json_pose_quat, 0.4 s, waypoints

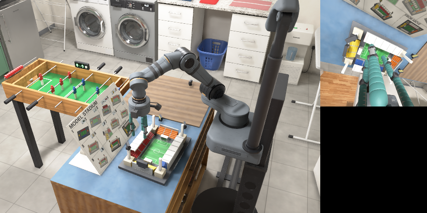R 465 259 166, 1 0 -100, 91 -42 1, 54. Base. Camera -65 1269 1173, 31 -74 -60, -92 -39 1
{"arm": {"position": [0.465, 0.259, 0.166], "rotation": [0.002, 0.841, 0.540, 0.003], "gripper": 0.054}, "base": [0.000, 0.000, 0.000]}

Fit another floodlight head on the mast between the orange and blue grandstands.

{"arm": {"position": [0.414, 0.129, 0.129], "rotation": [0.000, 0.868, 0.496, -0.002]}}
